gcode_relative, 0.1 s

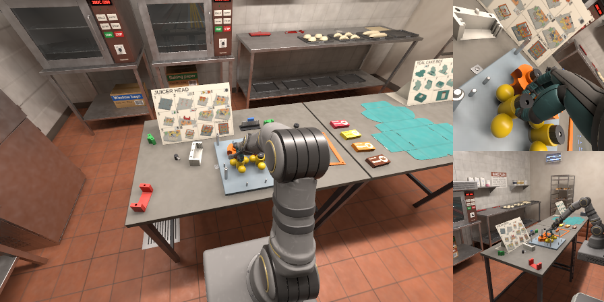R 529 -26 96, -1 0 -100, 100 -3 -1, 23, tips 12 20 104, 18 56 105, 3 57 105. Base. Head -12 47. Camera 17 143 713, 67 -14 -73, -20 -98 0

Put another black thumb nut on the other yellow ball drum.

G91 G1 X0.0 Y0.0 Z0.0 A0.1 B0.1 C-5.2 S8.5
